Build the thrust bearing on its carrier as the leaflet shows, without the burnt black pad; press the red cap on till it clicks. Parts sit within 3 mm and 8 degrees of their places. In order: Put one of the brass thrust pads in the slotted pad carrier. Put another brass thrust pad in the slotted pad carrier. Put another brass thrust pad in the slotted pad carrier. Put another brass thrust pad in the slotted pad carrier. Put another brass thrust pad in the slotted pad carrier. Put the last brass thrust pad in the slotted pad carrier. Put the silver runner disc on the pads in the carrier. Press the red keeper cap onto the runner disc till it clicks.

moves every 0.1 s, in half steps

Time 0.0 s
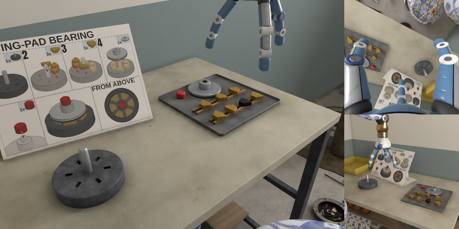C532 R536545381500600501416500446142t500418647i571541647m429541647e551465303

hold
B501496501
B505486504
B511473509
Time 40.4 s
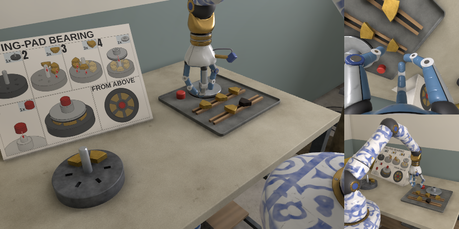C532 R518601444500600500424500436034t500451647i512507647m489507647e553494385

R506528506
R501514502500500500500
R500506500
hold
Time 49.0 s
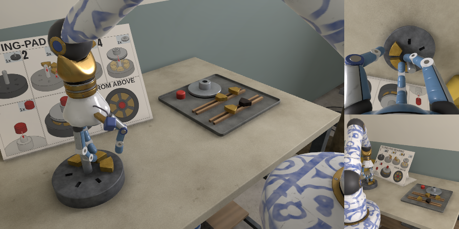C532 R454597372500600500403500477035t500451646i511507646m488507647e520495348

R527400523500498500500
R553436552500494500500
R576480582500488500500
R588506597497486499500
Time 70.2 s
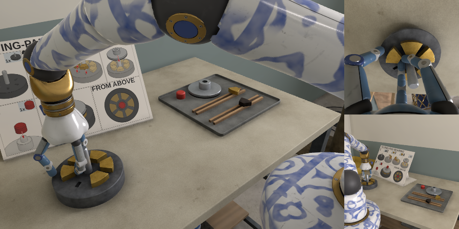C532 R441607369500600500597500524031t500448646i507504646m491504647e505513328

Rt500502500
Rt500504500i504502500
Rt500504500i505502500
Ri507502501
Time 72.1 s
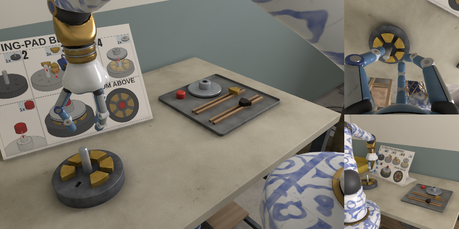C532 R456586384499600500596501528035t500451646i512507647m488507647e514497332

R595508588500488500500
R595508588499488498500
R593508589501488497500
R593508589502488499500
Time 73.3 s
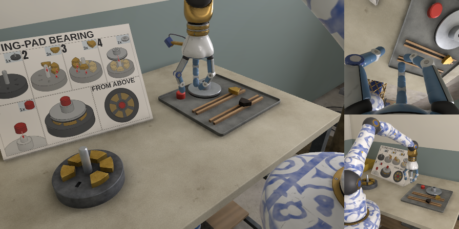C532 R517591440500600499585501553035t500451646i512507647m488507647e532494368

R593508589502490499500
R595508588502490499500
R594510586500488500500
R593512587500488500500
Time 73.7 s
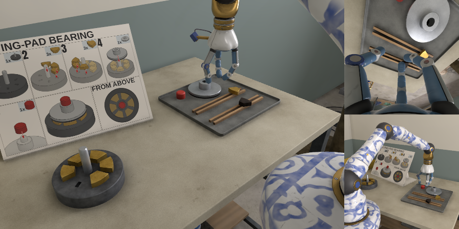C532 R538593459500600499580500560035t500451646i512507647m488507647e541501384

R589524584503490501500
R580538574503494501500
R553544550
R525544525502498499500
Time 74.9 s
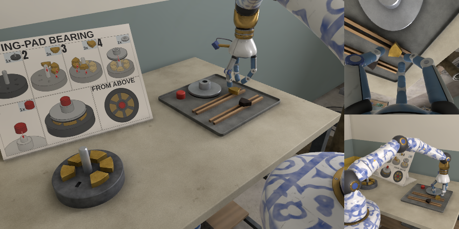C532 R556606475500600500577500563035t500451646i512507647m488507647e552516399

R501528502500504500500
R500530500
R499526498
R500516500
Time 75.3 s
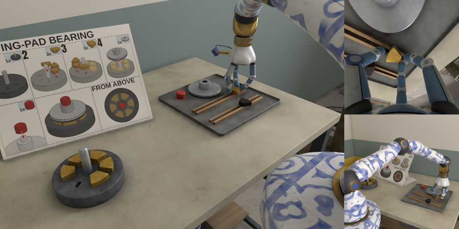C532 R555612475500600500578500562035t500451646i512507647m488507647e552519400

R500506500
hold
hold
Rt500503500i497498500m502499500
Rt500505500i495497500m504498500
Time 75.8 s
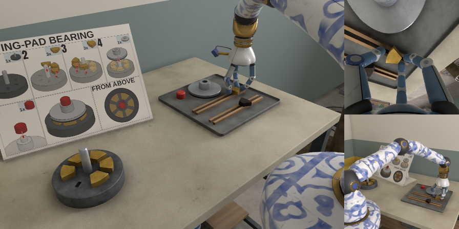C532 R555612475500600500578500562032t500453646i510506647m489506647e552519400

Rt500505500m504498500
Rt500505500i495497499m505497500
Rt500505500i495497499m505497500
Rt500505500
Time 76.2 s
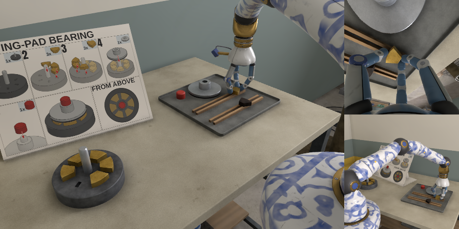C532 R555612475500600500578500562022t500459647i506503647m493504648e552519400

Rt500505500
Rt500505499i492496495m508496495
Rt500511497i485492490m515492489
Rt500516496i480489485m521488485
hold
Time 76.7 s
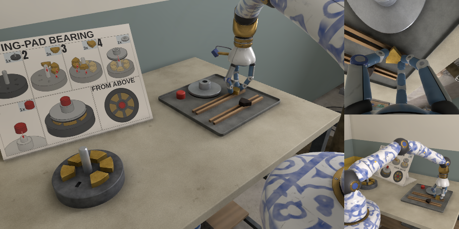C532 R555612475500600500578500562018t500461646i505502646m495502647e552519400

R500492500t500516496i480489486
R500484500m520489486
R499464498
R496444493
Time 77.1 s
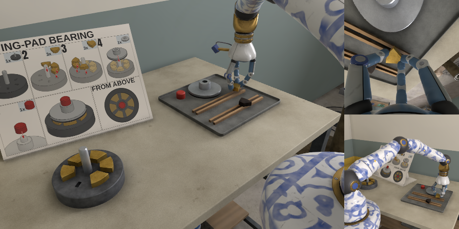C532 R555607475500600500578500562018t500461646i505502647m495502647e552517399

R477424476500498500500e480450467
R456416456500494500500
R433438432500490500500
R421468415498486501500
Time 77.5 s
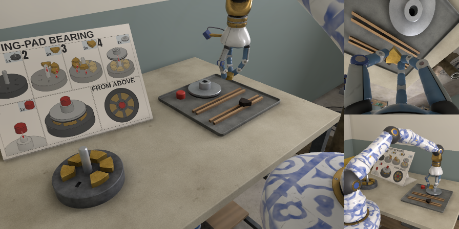C532 R544593464500600501575500567018t500461646i505502647m495502647e546504389

R412486407497484499500
R409490406497484499500
R409492404498484501500
R411492405498484501500
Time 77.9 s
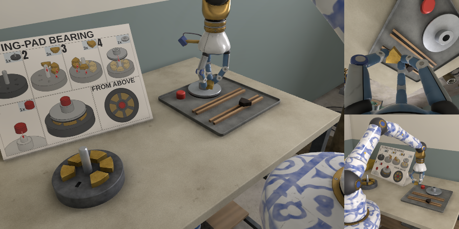C532 R525591444500600501566500575018t500461646i505502647m495502647e538493374

R411492405499484498500
R412492407499486498500
R412492407498486501500e475484437
R412492407498484501500
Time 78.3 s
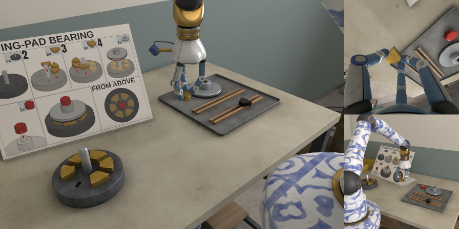C532 R506590425500600501557499582018t500461646i505502647m495502647e532488359

R412492407498484501500
R412492407498484501500
R412492407498484501500
R412492407498484501500
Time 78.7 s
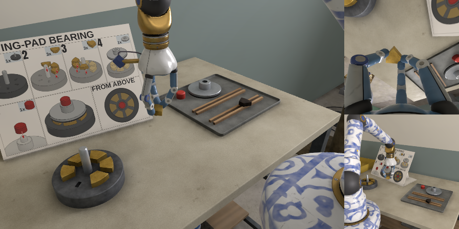C532 R486588404500600500547500588018t500461646i505502647m495502647e528486348

R412492407500484500500
R412492407500484500500
R412492407498484501500
R412494409498484501500
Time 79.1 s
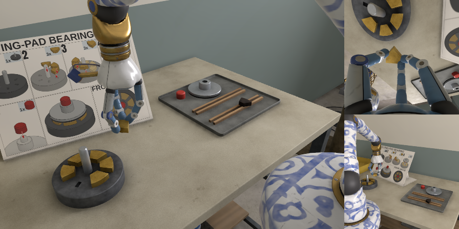C532 R467587385500600500536500593018t500461647i505502647m495502647e524488338

R412494407498486501500
R412496409500488500500
R425500420501490502500e467532465
R438508436
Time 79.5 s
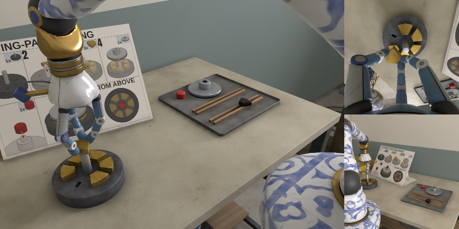C532 R449587367500600500528499596018t500461647i505502647m495502647e517494331

R462528462
R482550485
R494558502
R501556508
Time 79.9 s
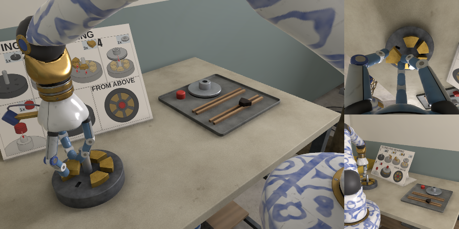C532 R445597364500600500528500596018t500461647i505502647m495502647e512500329

R503546508
R503532503
R503518503
R501510504
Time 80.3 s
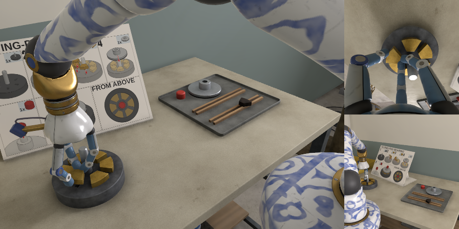C532 R446604365500600500528500596018t500461647i505502647m495502647e510503330

R501504502
hold
hold
hold
R498502501
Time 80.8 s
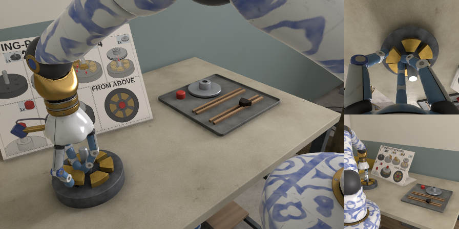C532 R446604365500600500528500596018t500461647i505502647m495502647e510504330

R496506501
R499508503
R501506502
R500504500
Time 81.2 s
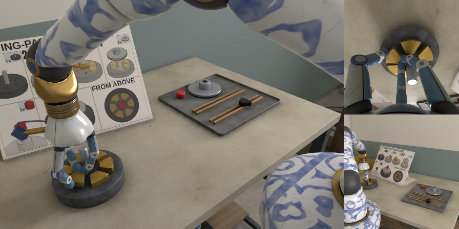C532 R445606365500600500528500596018t500461647i505502647m495502647e509505331

R500506500
R500506500
R500506500
R500504500
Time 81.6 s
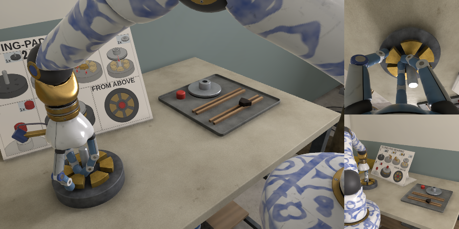C532 R445607365500600500528500596018t500461647i505502646m495502647e509505331

hold
hold
R500500500t500493500i497500497m503499497
Rt500487500i503503500m496503500
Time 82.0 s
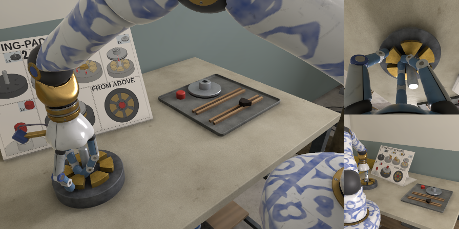C532 R445607365500600500528500596019t500459647i506502646m494502647e509506331

Rt500486500i503504500
Rt500489500i504503500m496504500
Rt500499500i504503500m497503500
Rt500504500i504502500
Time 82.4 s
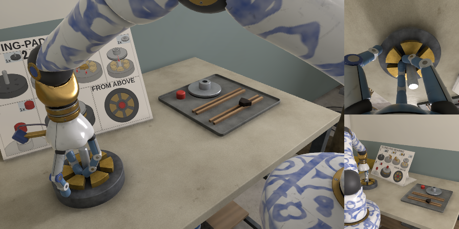C532 R445607365500600500528500596035t500445647i508505645m490506646e509506331

Rt500506500i505502500
Ri507502501
Ri509502503
Ri508501503
Ri506499503
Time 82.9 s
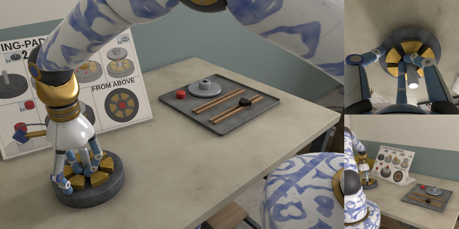C532 R446607365500600500528500596034t500451647i511507645m489507647e509505331

Ri505497502
Rt500514500i517508502m486508501
R500496500t500509500i530516500m476513500
R498484501t500502500i537520499m475514500
R499462498i536517498m475512500
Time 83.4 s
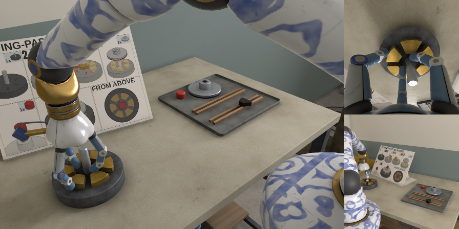C532 R446605365499600500528500596055t500459647i528521645m475518646e509505331

R499438496t500497499m479508499
R506410504t500499500i500499501m489503499
R515400518i490494502m501499500
R536430551i488493502m505497501
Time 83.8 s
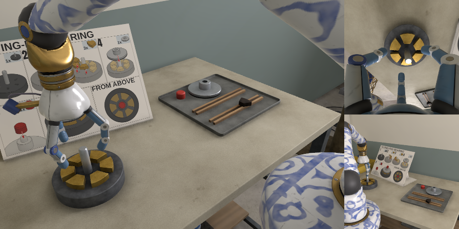C532 R447588366499600500528500596081t500456647i545526645m457524646e515497331

R559472588i493496501m505498501
R571498605
R572506607
R572506607e513494546
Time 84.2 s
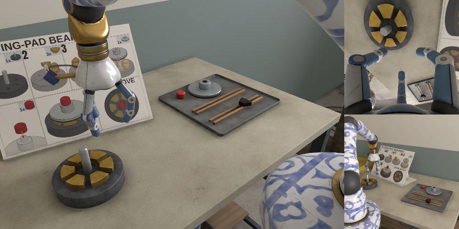C532 R461586387499600500528500596072t500456647i538522646m462522647e520491340

R572506609
R572506607
R574506606
R572506607
